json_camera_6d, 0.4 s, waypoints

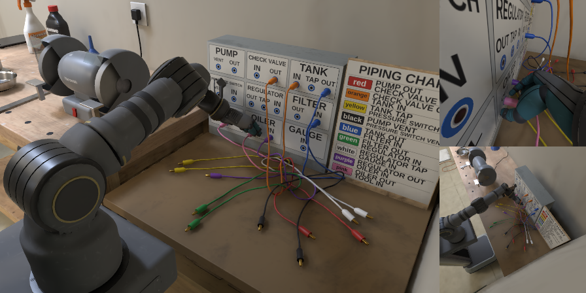R 96 -43 1027, 43 43 79, 74 34 -58, 18, tips 10 18 103, 13 60 105, 5 36 59. Base. Camera 550, -1 -86 -51
{"arm": {"position": [0.096, -0.043, 1.027], "rotation": [0.520, -0.837, 0.170, 0.737, 0.340, -0.583], "gripper": 0.018, "thumb": [0.010, 0.018, 0.103], "index": [0.013, 0.060, 0.105], "middle": [0.005, 0.036, 0.059]}, "base": [0.000, 0.000, 0.000]}

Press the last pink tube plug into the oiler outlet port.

{"arm": {"position": [0.085, -0.060, 1.002], "rotation": [0.520, -0.838, 0.166, 0.736, 0.341, -0.584], "gripper": 0.024, "thumb": [0.017, 0.011, 0.105], "index": [0.013, 0.060, 0.105], "middle": [0.005, 0.036, 0.062]}, "base": [0.000, 0.000, 0.000]}
